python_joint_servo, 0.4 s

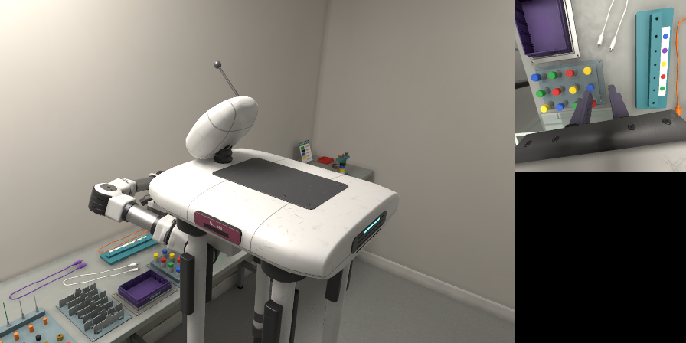R joints -28 106 97 106 78 92 9, 681 -152 153, -2 22 -98, 100 10 0, 29. Torso joints 673. Base. Camera -480 703 966, 56 -75 -35, -78 -62 6
arm.servo_j([-0.497, 1.857, 1.693, 1.846, 1.356, 1.597, 0.162])
arm.gripper.move(0.029)
torso.move(0.673)
base.move(0.000, 0.000, 0.000)

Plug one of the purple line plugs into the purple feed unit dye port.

arm.servo_j([-0.583, 1.853, 1.745, 1.636, 1.235, 1.599, -0.308])
